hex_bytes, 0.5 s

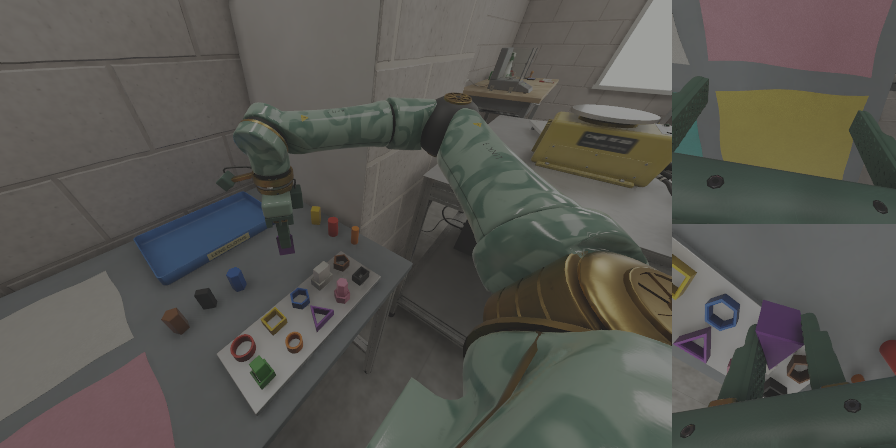R -108 323 351, 0 100 0, -22 0 97, 27. L -442 278 -59, 1 100 -1, 61 -1 -79, 110. Base. Camera 458, 0 63 77, 100 0 0

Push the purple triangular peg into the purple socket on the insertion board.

6EC4BE8048017FC406FFC800800800800800800000800800800
